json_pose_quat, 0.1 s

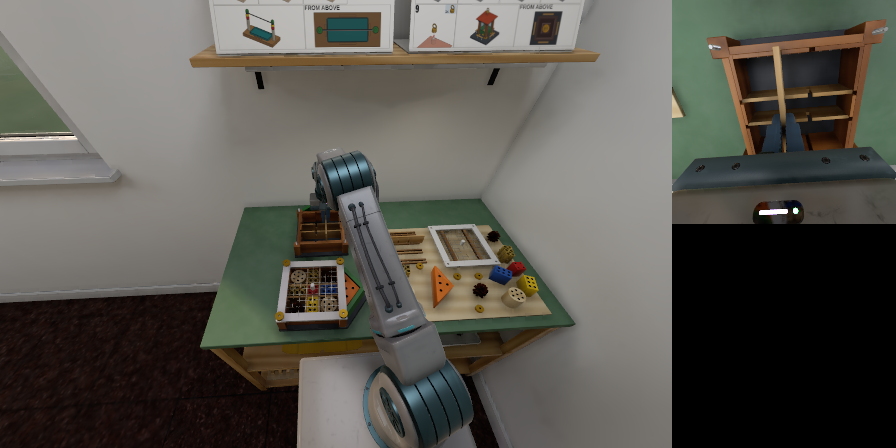R 675 137 108, 0 0 -100, 2 100 0, 5. Base. Camera 4 144 771, 69 -5 -72, -7 -100 0
{"arm": {"position": [0.675, 0.137, 0.108], "rotation": [0.001, 0.008, 1.000, 0.001], "gripper": 0.005}, "base": [0.000, 0.000, 0.000]}

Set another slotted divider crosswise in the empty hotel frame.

{"arm": {"position": [0.675, 0.137, 0.096], "gripper": 0.000}}
